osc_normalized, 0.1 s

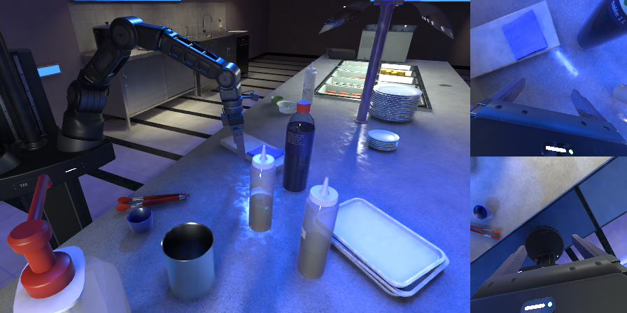R 380 -160 279, 0 1 -100, 0 -100 -1, 110. L 512 545 120, 5 14 -99, 83 -56 -3, 110. Camera 1169 -56 577, -66 58 -49, 66 75 0

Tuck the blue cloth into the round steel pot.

[0.000, 0.000, 0.000, 0.000, 0.000, 0.000, -1.00, -0.015, 0.141, -0.024, 0.009, -0.011, 0.092, -1.00]
